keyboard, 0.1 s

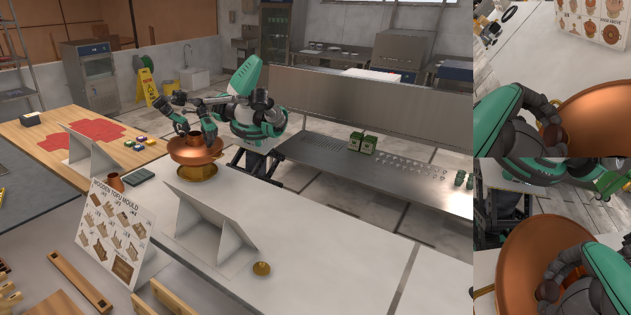R -325 751 1664, -1 100 0, 100 1 7, 25, tips 15 27 124, 24 67 125, 7 68 125, -10 40 63, -21 39 57. L -161 751 1533, 0 100 0, -56 0 83, 24, tips 16 -27 124, 23 -64 125, 6 -68 125, -10 -40 65, -21 -39 59. Base. Camera 981, 0 48 88, 100 0 0

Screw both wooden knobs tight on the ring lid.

R> d1 e12 x15 thumb 0 3 -1 index 0 -1 0 middle 0 -1 0 little 0 0 -2 L> w1 e12 x16 ring 0 0 -1 little 0 1 -2
